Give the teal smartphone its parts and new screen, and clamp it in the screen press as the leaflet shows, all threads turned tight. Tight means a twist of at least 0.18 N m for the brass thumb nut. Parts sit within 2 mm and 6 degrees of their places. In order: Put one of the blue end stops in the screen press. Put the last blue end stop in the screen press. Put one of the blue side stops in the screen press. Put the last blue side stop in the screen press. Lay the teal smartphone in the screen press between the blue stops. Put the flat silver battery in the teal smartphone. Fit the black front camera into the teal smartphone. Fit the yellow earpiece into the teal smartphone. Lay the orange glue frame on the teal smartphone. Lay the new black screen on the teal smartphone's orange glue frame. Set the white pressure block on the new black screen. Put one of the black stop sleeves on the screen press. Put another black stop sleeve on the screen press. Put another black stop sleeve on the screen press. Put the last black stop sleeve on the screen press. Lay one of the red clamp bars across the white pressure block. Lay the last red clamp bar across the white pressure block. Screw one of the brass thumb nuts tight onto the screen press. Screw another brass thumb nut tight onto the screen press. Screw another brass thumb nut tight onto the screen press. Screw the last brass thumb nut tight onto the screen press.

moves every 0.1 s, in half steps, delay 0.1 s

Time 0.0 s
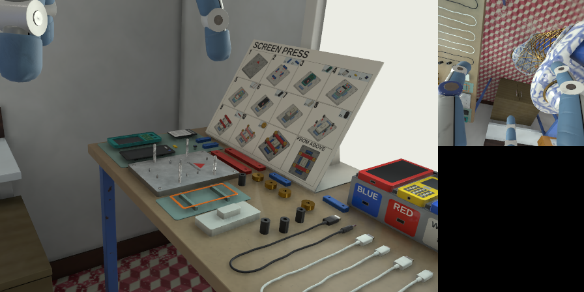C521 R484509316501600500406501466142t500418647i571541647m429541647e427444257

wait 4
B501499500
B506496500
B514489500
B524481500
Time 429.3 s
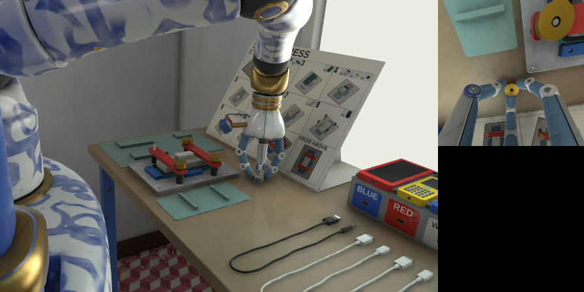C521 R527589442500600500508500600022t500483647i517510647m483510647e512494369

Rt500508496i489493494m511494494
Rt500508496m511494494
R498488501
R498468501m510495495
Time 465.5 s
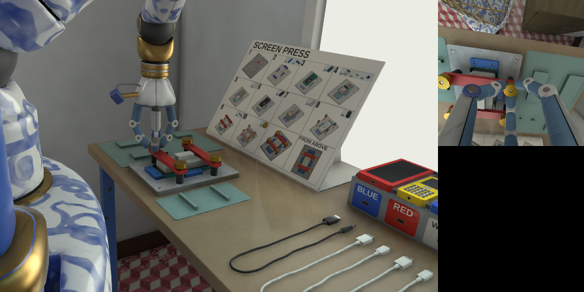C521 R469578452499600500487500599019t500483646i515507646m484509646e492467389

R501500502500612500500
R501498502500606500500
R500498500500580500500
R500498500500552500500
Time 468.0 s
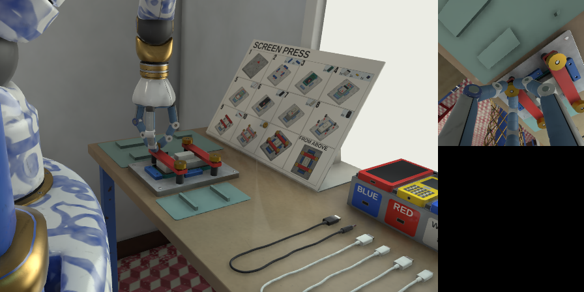C521 R469578452500600501583501444017t500485644i516504645m487513645e480459393

R499498498500512500500
hold
Rt501523486i462499476m525469474
hold
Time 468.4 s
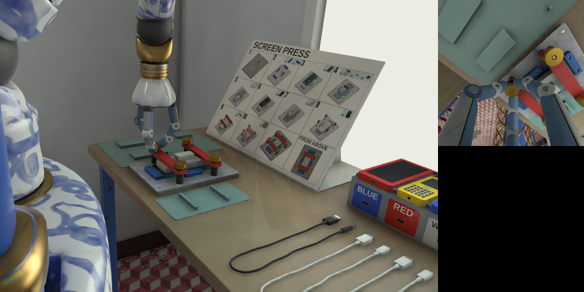C521 R469578452500600501578501437017t500485644i516504645m487513645e479458394

Rt501517490i468498482m523475480
Rt500506497i490498496m508492496
Rt500499500i501500500m499500500
Rt500499500i501501500m499500500
R500498500t500499500m498500500
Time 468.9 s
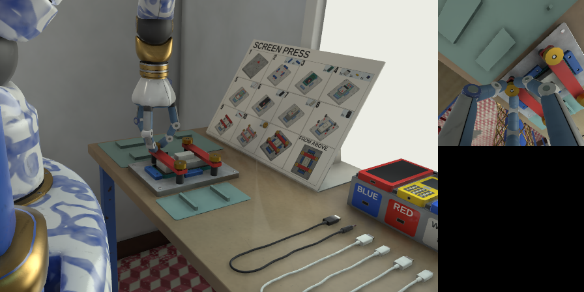C521 R469578452500600501578501437021t500483645i519504646m486514646e479458394

Rt500498500i500502500m498500500
Rt500497500i501503500m497501500
hold
Rt500499500m499500500
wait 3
R500500500500472500500
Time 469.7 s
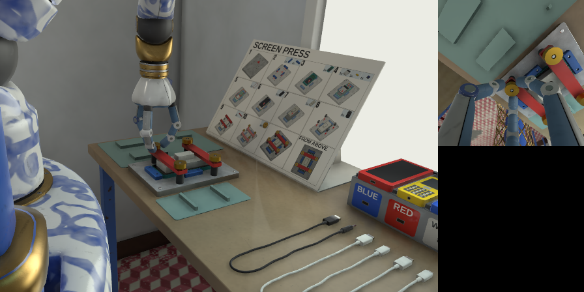C521 R469578452500600501577501437027t500480645i520507646m483515646e479458393

R500500500500444500500
R500500500500428500500t500498500i501502500m499499500
R502500499500424500500t500497501i501504501m497498501
R502500499500436500500t500497501i501504501
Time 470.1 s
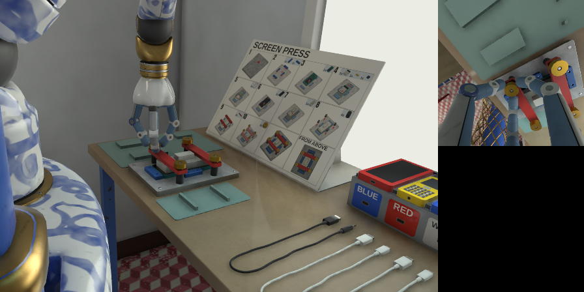C521 R469578452500600501594500466027t500480645i520507646m483515646e483460392

R500502500500454500500t500498501i501503500
R500500500500476500500t500498501m498499500
R500500500i500501500
hold
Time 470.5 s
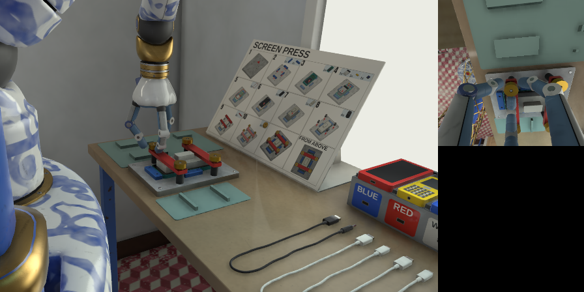C521 R469578452500600501600500502031t500477646i521511646m480512646e486463391

hold
Rt500503500i498499500m501499500
Rt500505500i496498500m503498500
Rt500505500i496498500
Rt500505500i496498500m503498500
Rt500505500i496498500m503498500
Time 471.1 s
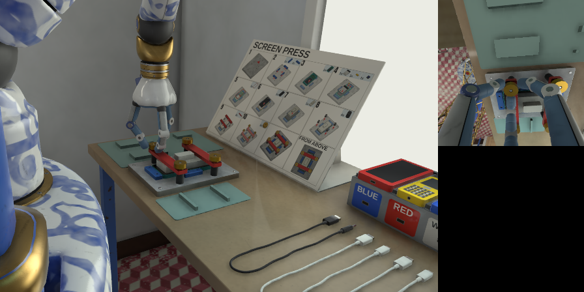C521 R469578452500600501600500502026t500480647i518510647m481511646e486463391

Rt500501500i496498500m501499500
Rt500506497i494497497m505497497
Rt500517491i481489488m519489489
Rt500527484i470483477m530482478
Rt500529482i467481473m533481474
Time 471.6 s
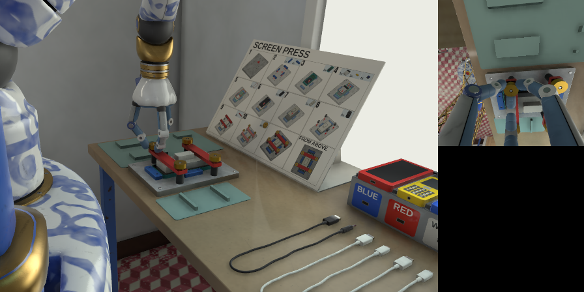C521 R469578452500600501600500502020t500483646i515509646m483510646e486463391

Rm533482475
Rt500527483m532483476
hold
Ri468480473
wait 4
Rm533484476
hold
hold
R500498500500508500500
R500498500500516500500
R501498502500522500500
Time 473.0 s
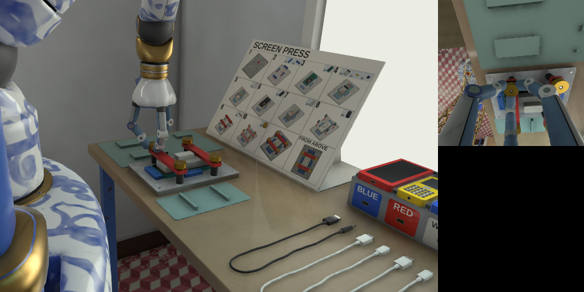C521 R469578452500600501600500499018t500484646i515508646m485509645e486463391

R501498502500526500500
R501498502500526500500
R501498502500524500500
R501498502500522500500i465483473m529481477
